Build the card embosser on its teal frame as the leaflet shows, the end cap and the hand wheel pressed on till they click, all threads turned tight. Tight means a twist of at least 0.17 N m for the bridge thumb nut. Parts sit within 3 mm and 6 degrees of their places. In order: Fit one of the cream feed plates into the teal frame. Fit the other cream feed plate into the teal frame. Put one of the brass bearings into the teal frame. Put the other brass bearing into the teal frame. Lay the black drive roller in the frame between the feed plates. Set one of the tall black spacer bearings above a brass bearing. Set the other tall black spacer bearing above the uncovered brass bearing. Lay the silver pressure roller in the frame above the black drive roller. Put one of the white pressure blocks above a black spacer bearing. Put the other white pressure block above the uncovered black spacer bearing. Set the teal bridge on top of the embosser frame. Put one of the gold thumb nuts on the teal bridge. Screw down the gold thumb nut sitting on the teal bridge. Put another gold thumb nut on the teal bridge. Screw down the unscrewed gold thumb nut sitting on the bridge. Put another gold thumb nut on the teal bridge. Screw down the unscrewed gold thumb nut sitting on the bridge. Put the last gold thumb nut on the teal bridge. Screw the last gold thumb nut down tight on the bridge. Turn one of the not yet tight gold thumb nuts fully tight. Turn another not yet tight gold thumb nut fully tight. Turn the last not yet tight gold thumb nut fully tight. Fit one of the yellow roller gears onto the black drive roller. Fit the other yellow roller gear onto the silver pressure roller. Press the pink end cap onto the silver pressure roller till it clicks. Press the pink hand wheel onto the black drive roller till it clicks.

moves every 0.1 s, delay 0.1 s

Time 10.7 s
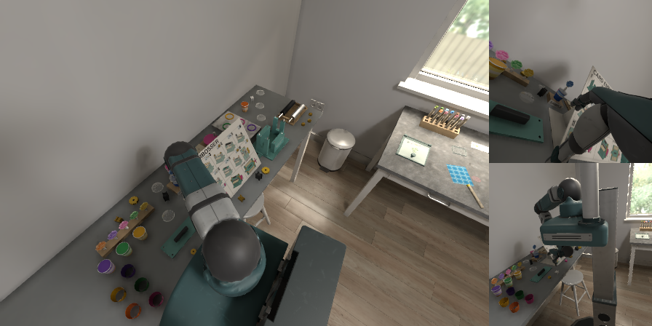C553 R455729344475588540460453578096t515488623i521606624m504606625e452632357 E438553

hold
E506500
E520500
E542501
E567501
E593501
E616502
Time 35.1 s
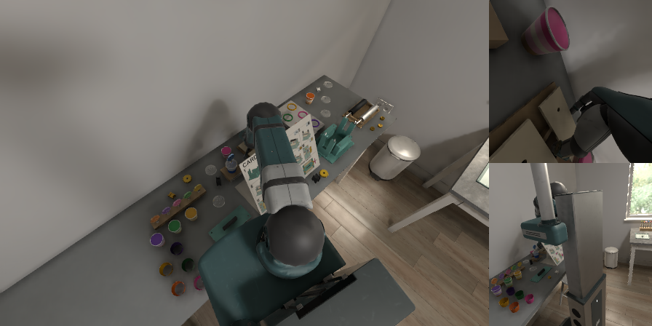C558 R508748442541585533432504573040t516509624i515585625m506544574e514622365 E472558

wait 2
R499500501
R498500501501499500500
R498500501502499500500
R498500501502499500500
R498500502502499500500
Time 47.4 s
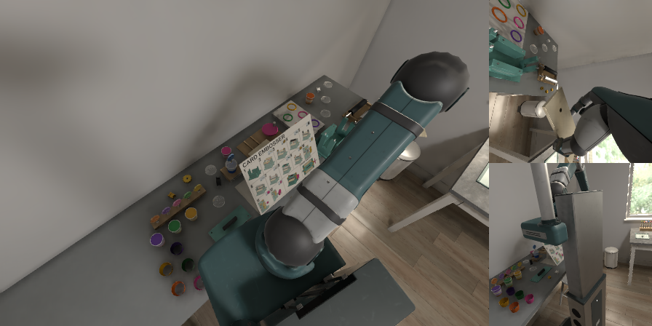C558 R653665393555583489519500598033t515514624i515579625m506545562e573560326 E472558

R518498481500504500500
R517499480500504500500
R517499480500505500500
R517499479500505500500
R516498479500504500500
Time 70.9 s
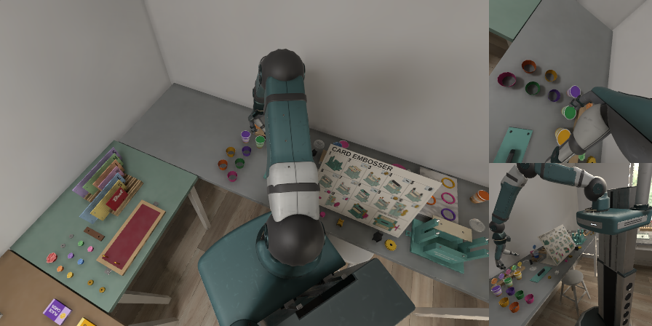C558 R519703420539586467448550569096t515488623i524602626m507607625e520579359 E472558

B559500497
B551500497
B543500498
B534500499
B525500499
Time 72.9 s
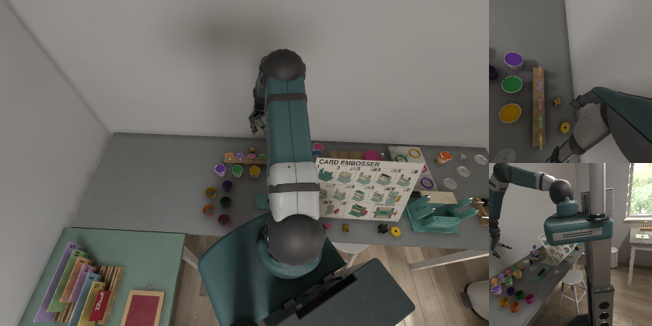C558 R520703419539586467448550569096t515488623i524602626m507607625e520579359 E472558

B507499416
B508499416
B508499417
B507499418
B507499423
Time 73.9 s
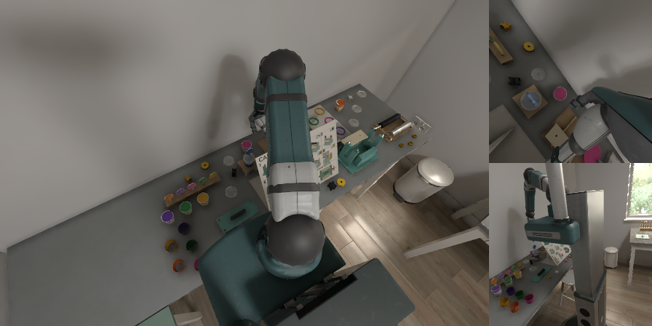C558 R520704419539586467448550569096t515488623i524602626m507607625e520579359 E472558

R499500500 B504499458
B503499465
B502499474
B501499483
R499499499 B501499492
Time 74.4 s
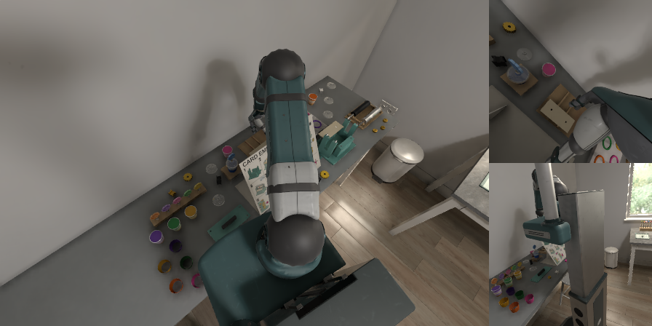C558 R519704419539586467448550569096t515488623i524602626m507607625e520579359 E472558

hold
R499500500
hold
hold
R498505508 B500500500
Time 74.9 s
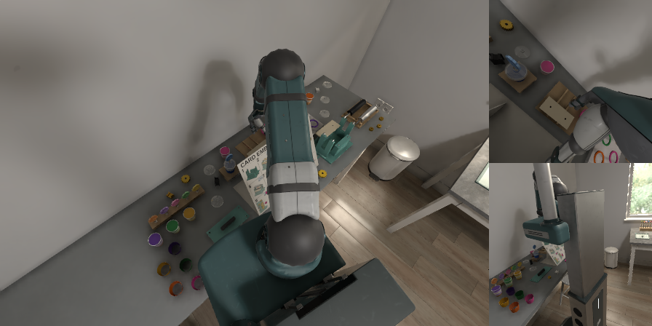C558 R519703419539586467448550569096t515488623i524602626m507607625e520579359 E472558

R494511516500499500500
R493515521500498500500
R493518521
R494522517501499500500
R495525513501499500500
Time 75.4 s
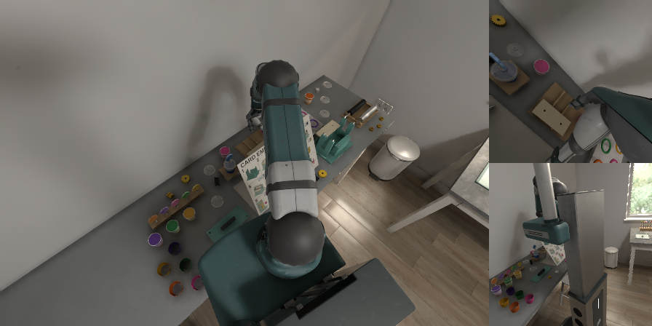C558 R517709427539586467446550568096t515488623i524602626m507607625e518589362 E472558

R497525509
R498522504
R499513501
R500504500
hold
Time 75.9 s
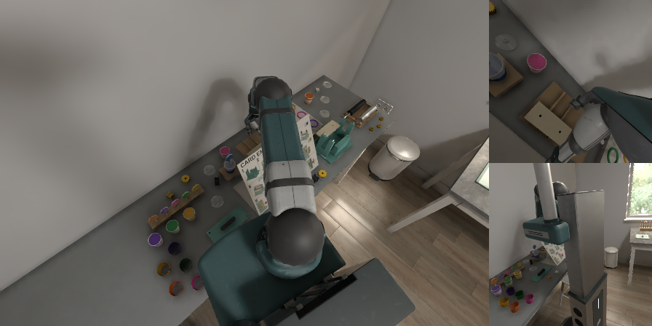C558 R515721431539586468446550568096t515488623i524602626m507607625e518602365 E472558

R500500500500499500500
hold
hold
hold
R508504493498504500500
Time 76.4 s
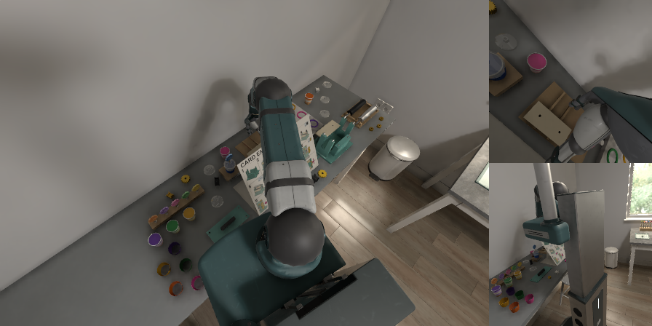C558 R515721431540586469445550567096t515488623i524602626m507607625e518602365 E472558

R516509485496508500500
R521512480495510500500
R522513479494510500500
R521514478494510500500
R521514478494511500500
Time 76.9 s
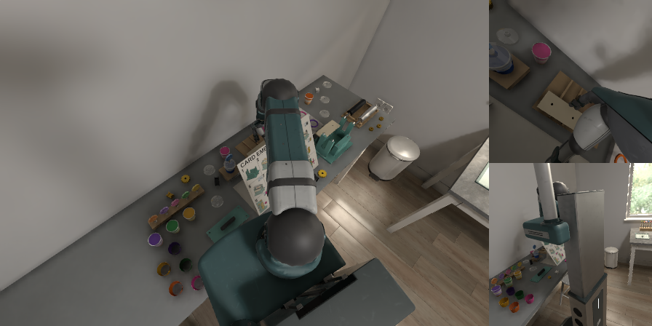C558 R524726422534583456455555570096t515488623i524602626m507607625e522602365 E472558

R519514479494510500500
R517515480494509500500
R512517485496506500500
R507518492498504500500
R502517497
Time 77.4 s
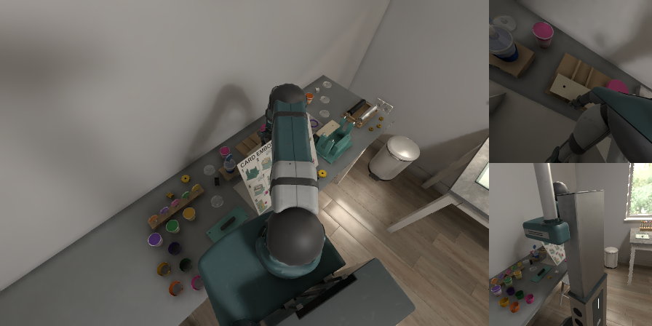C558 R532734412526579444466561571096t515488623i524602626m507607625e528606366 E472558

R500515499
R500509500
hold
hold
R498500501
R496500504
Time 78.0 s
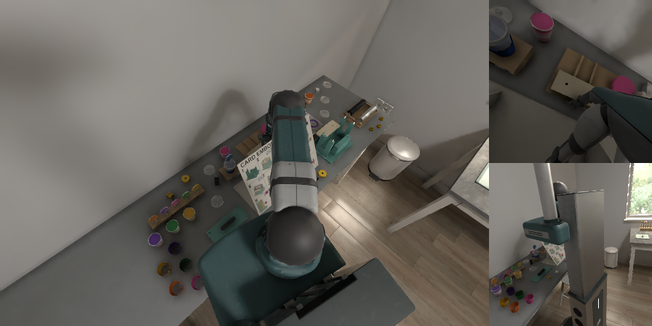C558 R532739412525579444467561572096t515488623i524602626m507606626e529612366 E472558

R494501506501499500500m499501500
R492501507503498500500
R490501508505498500500m499501499
R489502509506497500500
R490502510507497500500
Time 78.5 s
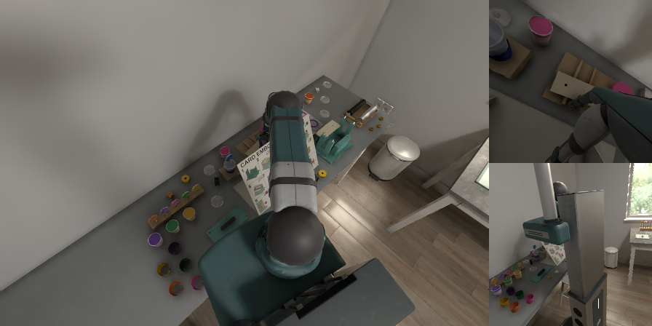C558 R528740415527582449465558574096t515488623i524602626m506606625e526612366 E472558

R490502509508497500500m501500500
R489502509508497500500
R489502509507497500500
R489502509507497500500
R489502509507497500500
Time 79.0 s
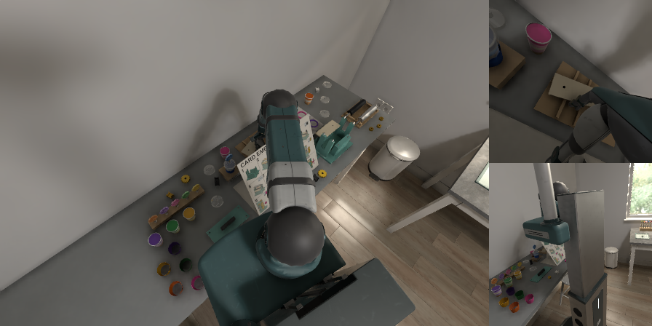C558 R523741420529587460461549578096t515488623i524601626m506606625e523611366 E472558

R489502509507497500500
R490502509507498500500
R491502508506499500500
R493501506504499500500
R496501503502499500500
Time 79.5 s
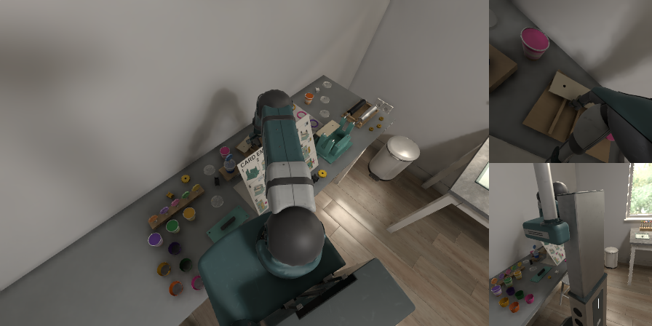C558 R518742426530591473458539582096t515488623i524601626m507606625e520611366 E472558

R498500501
hold
R500500500
R500499500
R501491500
R500484501502499500500
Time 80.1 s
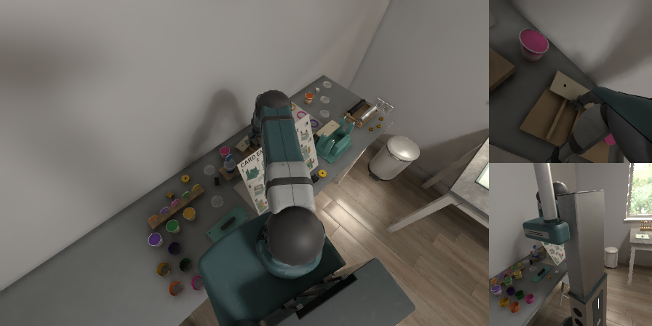C558 R517742427531592475457537582096t515488623i524601626m507606625e519612366 E472558

R494484508507495499500
R488490515513490498500
R484496521517487497500
R481500525520485496500
R481502524520486496500
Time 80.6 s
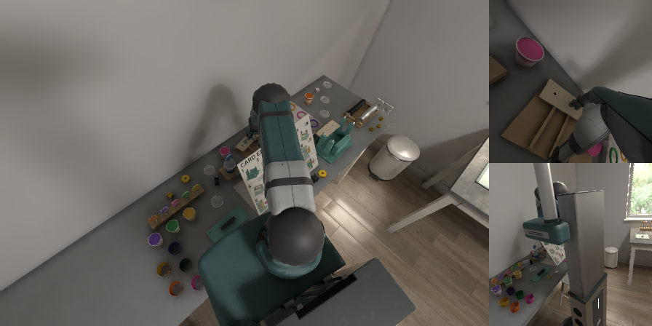C558 R513736433535593494448525581096t515488623i524601626m507606625e517606365 E472558

R482502521518488496500
R486501515514491497500
R491501509509494498500
R495500505505497499500
R498500502
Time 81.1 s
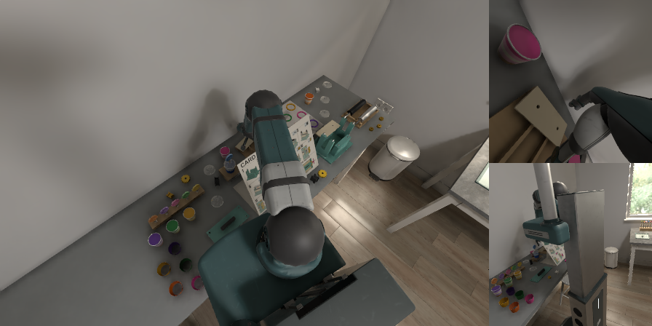C558 R505737444539588527434507574096t515488623i524601626m507606625e513611365 E472558

R500500500500500500500
hold
R500500500
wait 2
Ri499504499m499493501
Ri496504498m498467495
Ri493504498m499445473
Ri493502499m500450456
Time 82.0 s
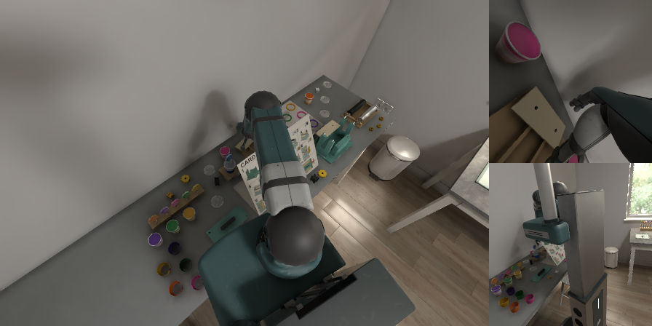C558 R505737445539587528433506574096t515488623i522604625m505594625e512612365 E472558

Ri497501500m500473461
Ri497500500m501492476
Ri499499500
Rm500500495
R500501499t500505501i499495501m500500498
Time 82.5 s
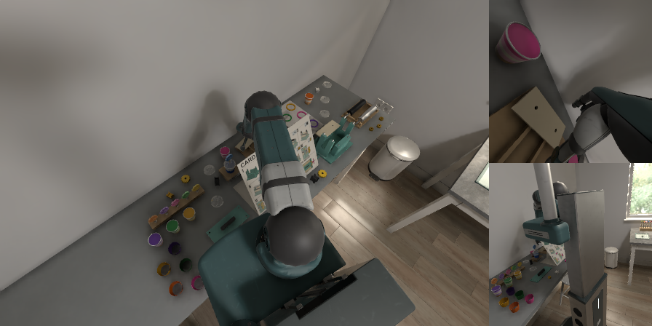C558 R505737445539587528433506574071t515488623i515605624m506544576e512612365 E472558

R498506498502499499500t500511501i499483501
R497512496505497499500t500514501i500483501
R497515495506497498500t500513500i500494500
R497515495506497498500t500505500i500497500
R497515495505497499500i500497500
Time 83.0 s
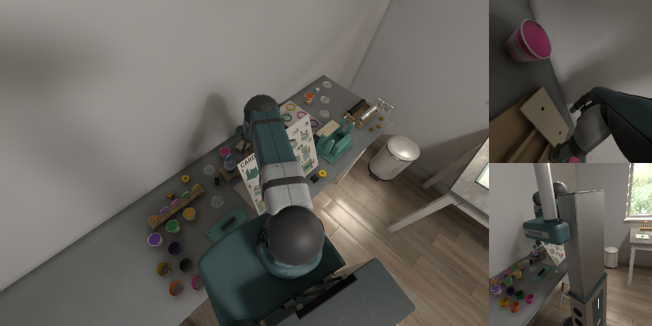C558 R504742443540585535430503572047t515504624i515590625m506544574e511617365 E472558

R498514496504498499500t500504500i500492500m500500499
R499513498t500501500i500499500m501500500
R499511499t500502500i500502500m501500500
R499506501m500500501
R500502500m499500500
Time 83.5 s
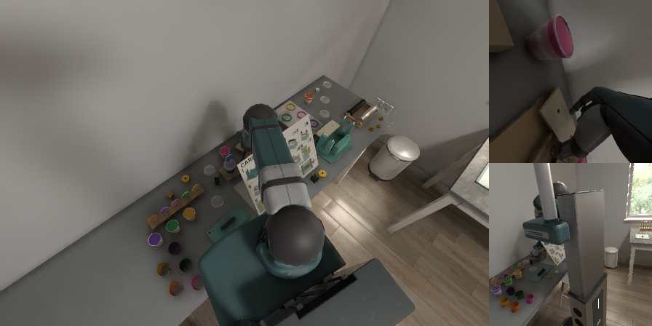C558 R503748442540583540429500570044t515506624i515587625m507544574e511624364 E472558

hold
hold
R500500500t500504500i500494500
hold
Rt500504500i500494500
Rt500504500i500494500
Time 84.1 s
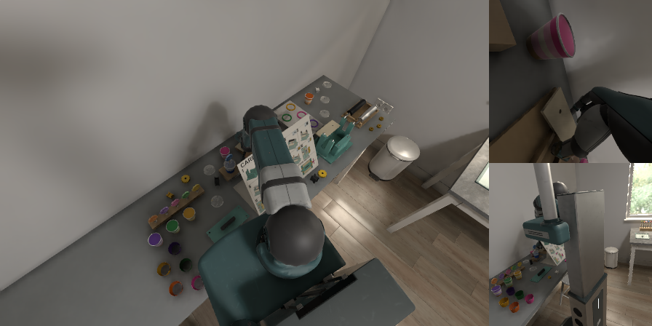C558 R503748442540583540429500570039t515509624i515583625m506544574e511624364 E472558

Rt500504500i500495500
Rt500499500i500499500
Rt501505500i501495500m500500499
Rt501512499i501489499m501500497
Rt501517498i502485498
Ri501485498m500500497
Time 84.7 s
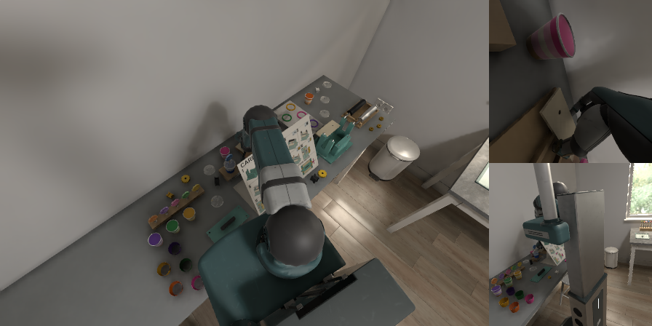C558 R503748442540583540429500570034t515511624i515578625m506544573e511624364 E472558

Rt500517498i501483497m500500497
Rm500500497
Rm500500497
R500498500m500500497
R500490500
R500481500m500500497
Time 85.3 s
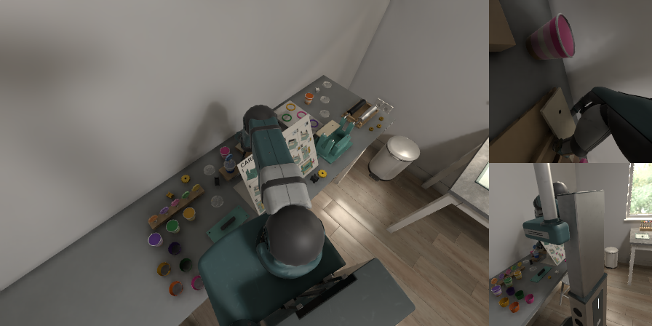C558 R503747442540583540429500570033t515512624i514578625m506544566e511622364 E472558

R500476499
R500474500
R500474500m500501498
R501474500
R501474500
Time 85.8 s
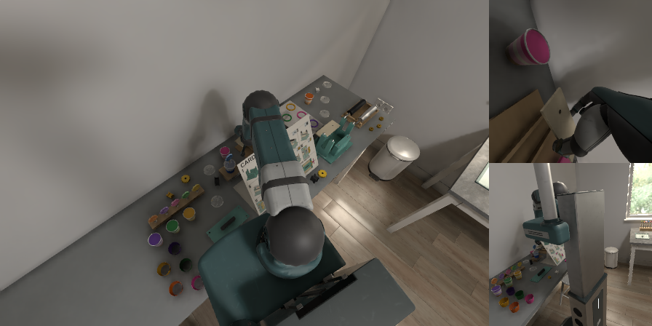C558 R503735442540583540429500570034t515512624i514578625m506545563e511611365 E472558

R501474500
R500475500
R500475500
R501474500
R501474500
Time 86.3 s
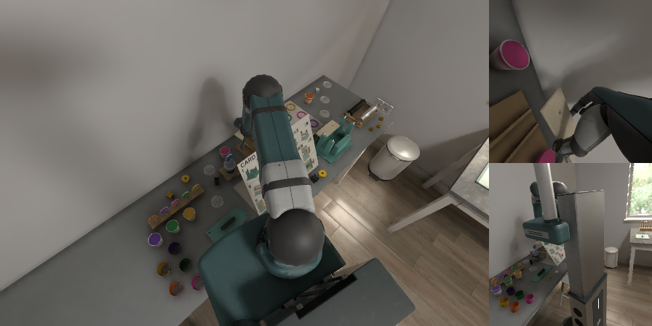C558 R503721442540583540429500570034t515512624i514578625m506545563e511598364 E472558

R501474500
R500475500
R500474500
R500474500
R501474500
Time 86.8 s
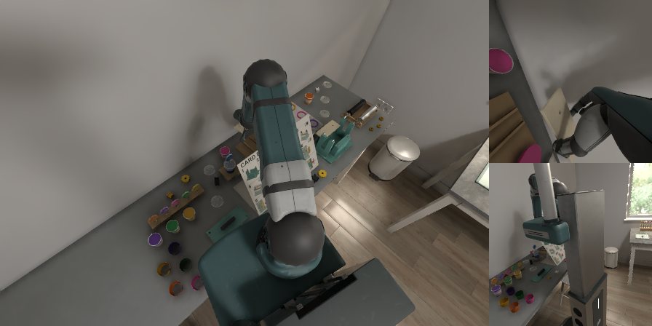C558 R503706442540583540429500570034t515512624i514578625m506545563e512584360 E472558

R501474500
R501474501
R500475500
R500474500
R501474500
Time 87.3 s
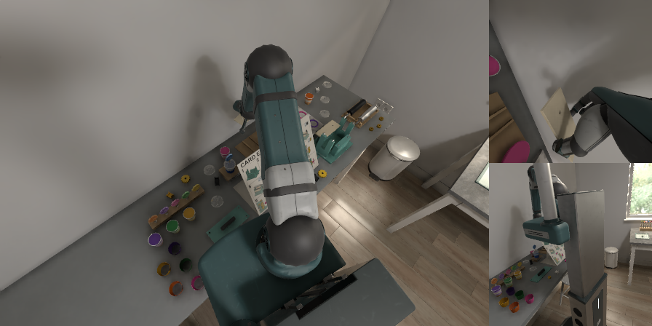C558 R503694442540583540429500570034t515512624i514578625m506545563e512575356 E472558

R503474501
R505475501500501500500
R509476501500502500500
R512477502500502500500
R516480502500503500500
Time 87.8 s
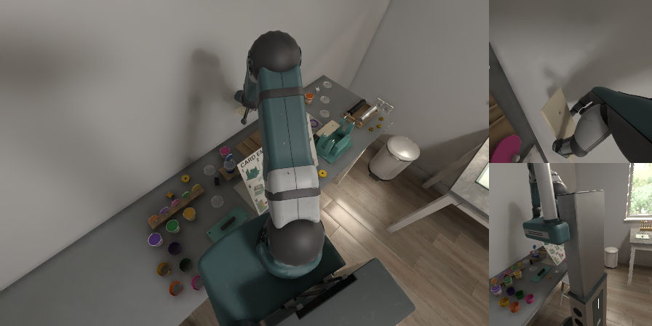C558 R506680442540583540430500571034t515512624i514578625m506545563e514565351 E472558

R519483502500503500500
R522487502500504500500
R524491502500504500500
R526494502500505500500
R526496501500505500500
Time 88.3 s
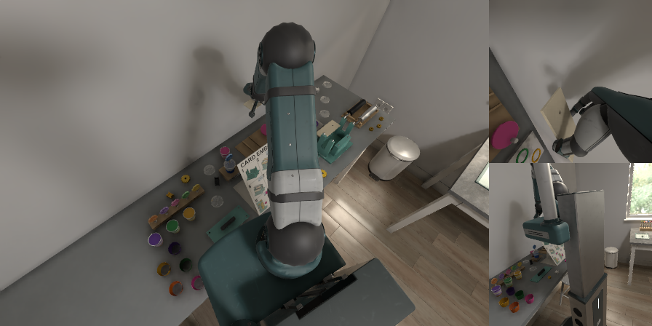C558 R516673443543582537435500576034t515512624i514578625m506545563e518560348 E472558

R526498501500505500500
R527498500500504499500
R527498500500504499500
R526498499500505500500
R527499499500505500500
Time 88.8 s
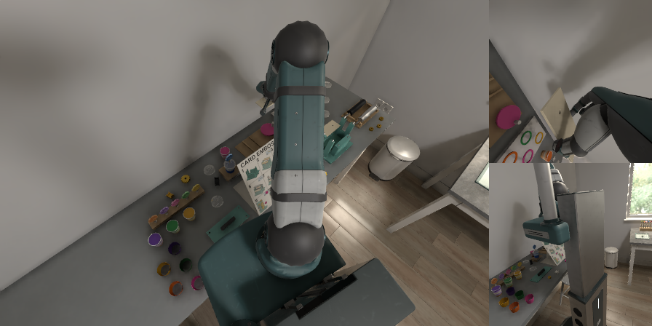C558 R530672443546582533441500581034t515512624i514578625m506545563e524559347 E472558

R527499498500505500500
R527498498500505500500
R526498498500505500500
R526498497500504499500
R526498497500504499500
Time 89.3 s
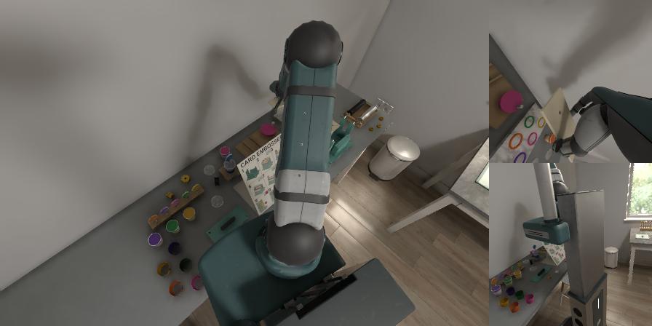C558 R544671442548583529449500586034t515512624i514578625m506545563e530559347 E472558

R527498496500505500500
R526498496500505500500
R526498495500505500500t499517498i503483498
R526499495500505500500
R526499494500505500500
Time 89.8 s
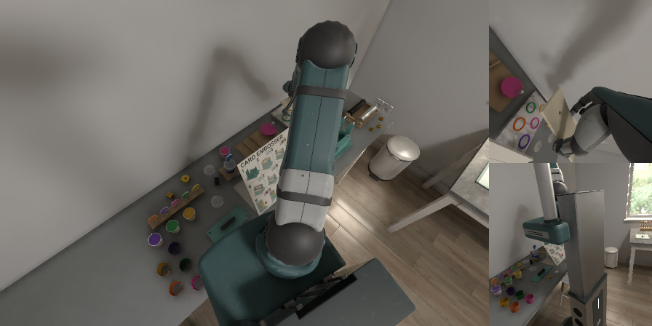C558 R557671440551583525456500590034t514513624i515578625m506545563e535558346 E472558

R526499494500505499500
R526498494500504499500
R526498493500505500500t502516498
R525498493500505500500
R525499492500505500500
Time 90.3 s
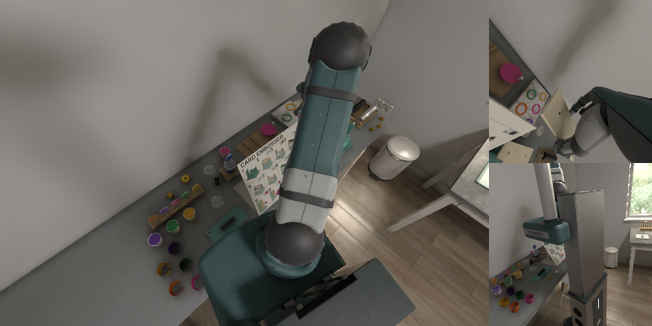C558 R572670436553583520464500593034t514513624i516578626m506545563e542558344 E472558

R525499492500505500500
R525498491500505500500
R525498491500504499500t503517498
R525498490499504499500
R524499490499505500500
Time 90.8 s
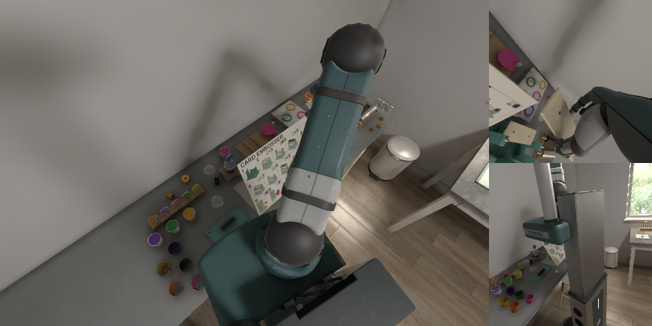C558 R585669432554582516472500596034t515512624i516578626m506545563e547558342 E472558

R525498490500505500500
R525498490500505500500
R524498489500505500500
R523499489500505500500
R523499488500504499500
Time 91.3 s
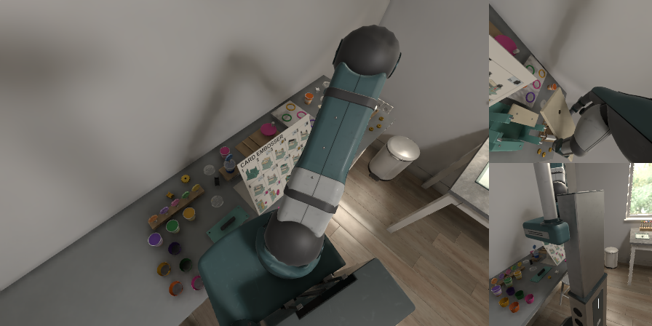C558 R596668426555583511480500598034t515512624i516578626m506545563e551557340 E472558

R524498488500504499500
R524498487500505500500
R523498487500505500500
R522498487500505500500
R523498486500505500500
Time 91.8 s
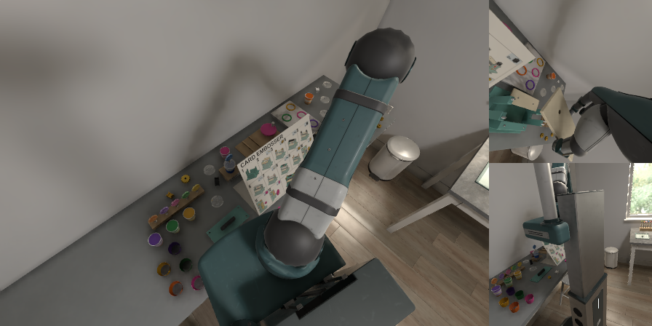C558 R609668419556583506489500599034t515512624i516578626m506545563e556557336 E472558

R523498486500505499500
R522499486500504499500
R521499485500504500500
R521499484500505500500
R522498484500505500500
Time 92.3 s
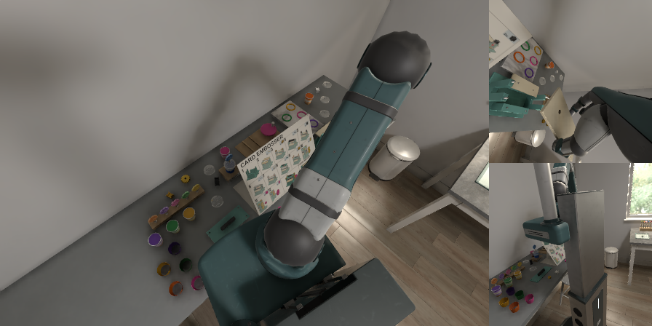C558 R620667412556583502497500600034t515512624i516578626m506545563e561556333 E472558

R522498484500505500500
R521498484499505500500
R520498484499504500500
R520498483500504499500
R520499483500505499500
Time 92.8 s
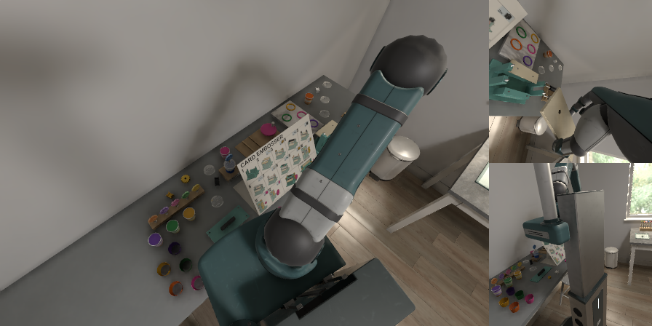C558 R630666404556583497504500600034t515512624i516578626m506545563e564556330 E472558

R520499482500505500500t503517498i500483497
R519499482500505500500
R518498483500505500500
R511499489
Rt500517498
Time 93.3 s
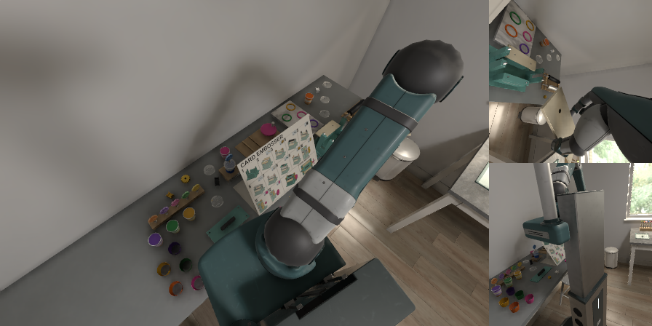C558 R640666395556583493513500599034t518512624i514578625m506545563e568556327 E472558

hold
hold
R508499492500502500500t499517498
R515498484500504500500
R518498481500504500500
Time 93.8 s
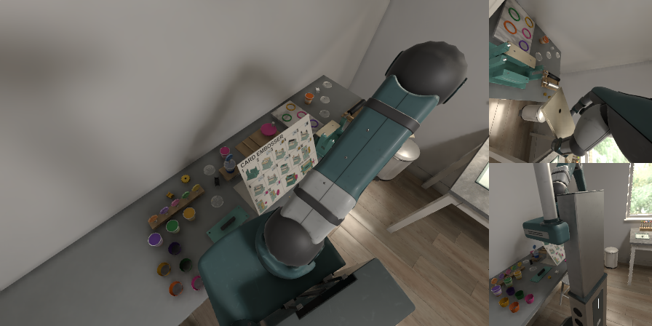C558 R643665392556583491516500599034t517512624i514578625m506545563e569556325 E472558

R518498481500504500500
R517498481500505500500
R517499480500505500500
R517499479500504500500
R517498479500504500500t499517498
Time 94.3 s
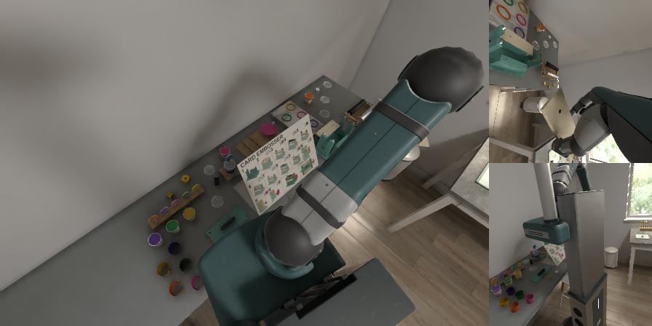C558 R651665382555583487523500597034t517512624i514578625m506545563e572555322 E472558

R516498479500505500500
R515498479500505500500
R515498478500504499500
R515498478500504499500
R515499478500505500500
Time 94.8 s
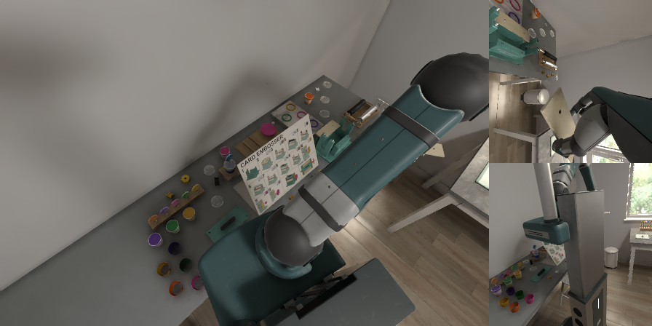C558 R659664371554582483531500595034t515512624i514578625m506545563e575555317 E472558

R514499478500505500500
R514498477499505500500
R514498477499504500500
R513498477500505500500
R513498477500505500500
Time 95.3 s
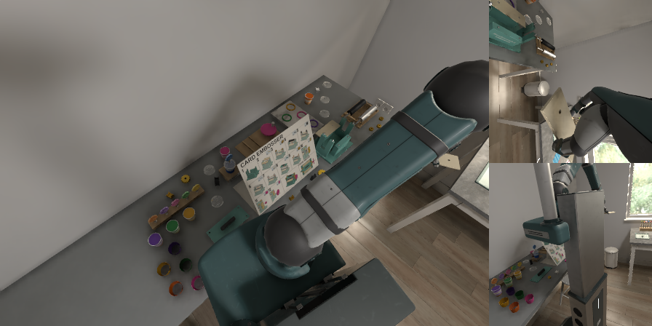C558 R666663360552583478539500592034t515512624i514578625m506545563e578555313 E472558

R513498477500505500500
R512499477500504500500
R510499479500504499500
R508499483500503499500
R505499490500502500500t499517498i503483497
